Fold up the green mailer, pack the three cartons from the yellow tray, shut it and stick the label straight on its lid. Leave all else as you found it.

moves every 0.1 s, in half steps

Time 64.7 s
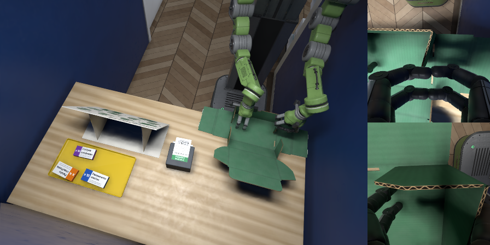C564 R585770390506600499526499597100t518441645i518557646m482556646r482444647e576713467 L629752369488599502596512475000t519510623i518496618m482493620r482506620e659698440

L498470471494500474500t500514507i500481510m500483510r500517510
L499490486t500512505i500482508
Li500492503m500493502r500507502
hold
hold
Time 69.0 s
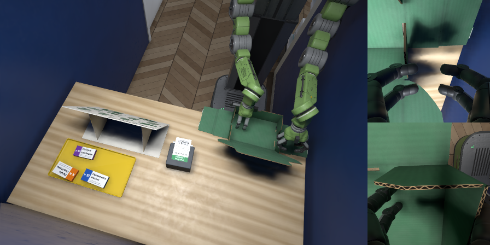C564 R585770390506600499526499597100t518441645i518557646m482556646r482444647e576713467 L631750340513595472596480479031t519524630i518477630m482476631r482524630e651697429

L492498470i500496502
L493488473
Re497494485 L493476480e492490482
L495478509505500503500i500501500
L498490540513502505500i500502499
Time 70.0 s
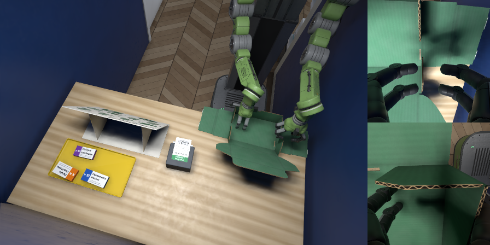C564 R585770390506600500526499597099t518442645i518557646m482556646r482444647e576712466 L629747357504600491597494475032t519524630i518476631m482476631r482524630e653695432

L500508567523500509500
L500506544515500506500
hold
hold
hold
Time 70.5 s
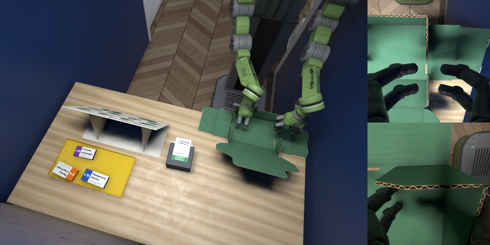C564 R585770390506600500526499597099t518442645i518557646m482556646r482444647e576712466 L629748364500600499597500474032t519524630i518476631m482476631r482524630e655695436

R500528507t500503502i500497501m500497501r500502501 L497536494488500505500t500497500i500503500m500503500r500497500
R500528504t500508502i500491501m500491501r500508501 L495566488474500508500t500492500i500505500m500505500r500495500
R499528502i500491501r500509501 L497574489478500506500t500490500i500505500m500505500
Rt500508501i500491500m500492500r500509500 L496556486t500497500i500505500m500505500r500495500
R499528506t500508501i500493500m500494500r500509500 L497534489t500499500i500505500m500505500r500495500
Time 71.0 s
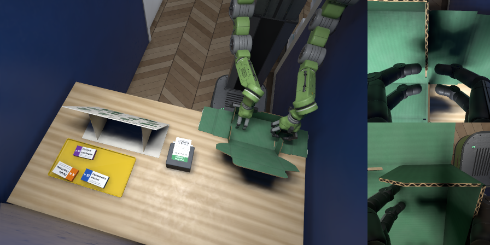C564 R585770389506600499526499597086t519446646i518548647m482547647r482450647e576712465 L628762362497599487597500474018t519516630i518482631m482482631r482518630e657704441

Rt500509501i500494500m500495500r500509500 L499514495i500505500m500505500r500495500
R501528510t500509501i500494500m500494500r500509500 Lt500498500i500505500m500505500r500495500
Rt500507501i500497500m500497500r500506500 L499500502t500497500i500505500m500505500r500495500
Rt499505501i500499500m500499500r500503500 Lt500496500i500505500m500505500r500495500
Ri500501500m500501500r500501500 Lt500496500i500505500m500505500r500495500
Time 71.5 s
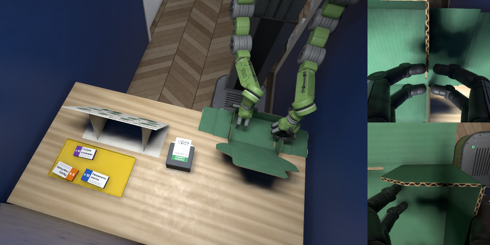C564 R585770388506600500526499597082t519448646i518546647m482546647r482453646e576712465 L628762361497599487597500474007t519513631i518489631m482490631r482510631e657704441

Rt499504501 Lt500496500i500505500m500505500r500495500
Ri500501500m500501500r500500501 Lt500496500i500505500m500505500r500495500
Rt500503501i500501500m500501500r500499500 Lt500496500i500504500m500501500r500500499
Ri500501500 Lt500500499i500502498m500503498r500498498
Ri500501500m500502500 Lt500497497i500507495m500507495r500492495
Ri500501500 Lt500494495i500511492m500512492r500488493
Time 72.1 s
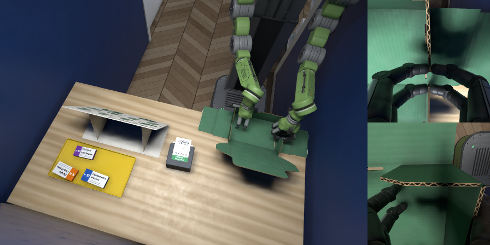C564 R585770389506600500526499597084t519448646i518548647m482547647r482453646e576712465 L628762361497599487597500474000t519510631i518493631m482492631r482509631e657704441

Rr500499501 Lt500493495i500511492m500512492r500487492
Lt500493496i500511493r500488493
hold
hold
Rt499503501
Rr500498500
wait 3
L500502500
L501510510505500499500
L501522519508500498500
